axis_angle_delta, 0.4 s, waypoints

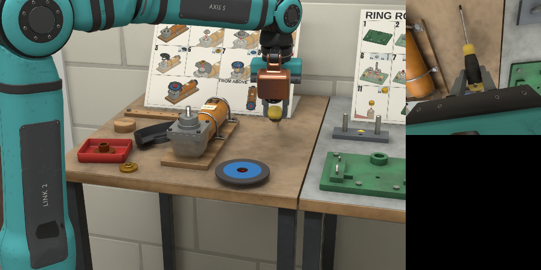R 440 -450 91, 1 0 -100, -14 -99 0, 32. Camera -780 -347 532, 92 5 -38, 4 -100 -3

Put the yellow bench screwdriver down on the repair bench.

position: -2.2 0.3 -5.2; rotation: 0.17 0.99 0.01 0.6; gripper: 3.0
